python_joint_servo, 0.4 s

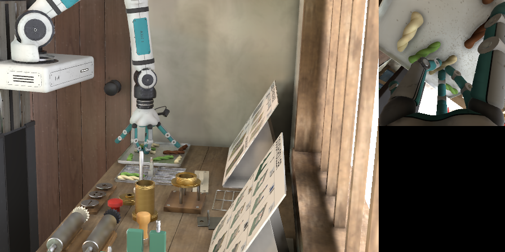R joints -34 44 129 0 7 117, 361 204 841, 0 0 -100, 12 -99 0, 13, tips 0 -14 148, 111 -36 131, 9 12 147, -9 12 147, -111 -36 131. Torso joints 794. Base. Camera 1112 -1691 1423, -29 93 -24, 95 30 2
arm.servo_j([-0.594, 0.764, 2.253, -0.005, 0.123, 2.049])
arm.gripper.move(0.013)
arm.move_thumb(0.000, -0.014, 0.148)
arm.move_index(0.111, -0.036, 0.131)
arm.move_middle(0.009, 0.012, 0.147)
arm.move_ring(-0.009, 0.012, 0.147)
arm.move_little(-0.111, -0.036, 0.131)
torso.move(0.794)
base.move(0.000, 0.000, 0.000)

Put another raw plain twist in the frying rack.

arm.servo_j([-0.594, 0.733, 2.266, -0.002, 0.141, 2.047])
arm.gripper.move(0.000)
arm.move_thumb(0.000, -0.008, 0.144)
arm.move_index(0.105, -0.034, 0.136)
arm.move_middle(0.006, 0.008, 0.144)
arm.move_ring(-0.006, 0.008, 0.145)
arm.move_little(-0.105, -0.034, 0.135)
